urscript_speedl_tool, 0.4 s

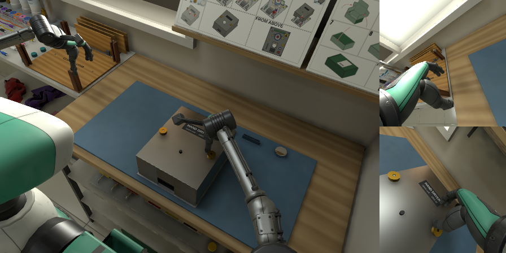R 91 676 542, 0 100 0, 19 0 98, 45, tips 22 17 125, 24 76 125, 6 77 125, -10 40 66, -22 39 60. L -375 641 864, 1 100 0, -28 0 -96, 79, tips 14 0 124, 24 -94 125, 7 -94 126, -10 -40 66, -22 -39 60. Base. Camera 811, 3 75 66, 100 -4 0

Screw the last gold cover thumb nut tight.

speedl(in_tool([-0.036, -0.060, 0.002, 0.00, 0.00, 0.00]), a=5) # right
rq_move(140) # right
set_thumb([-0.010, -0.003, -0.002]) # right
set_index([0.000, 0.000, 0.000]) # right
set_middle([0.000, 0.000, 0.000]) # right
set_ring([0.000, 0.000, 0.000]) # right
set_little([0.000, 0.000, 0.000]) # right
speedl(in_tool([0.000, 0.000, 0.000, 0.00, 0.00, 0.00]), a=5) # left
rq_move(46) # left
set_thumb([0.000, 0.000, 0.000]) # left
set_index([0.000, 0.000, 0.000]) # left
set_middle([0.000, 0.000, 0.000]) # left
set_ring([0.000, 0.000, 0.000]) # left
set_little([0.000, 0.000, 0.000]) # left
set_base([0.000, 0.000, 0.000])
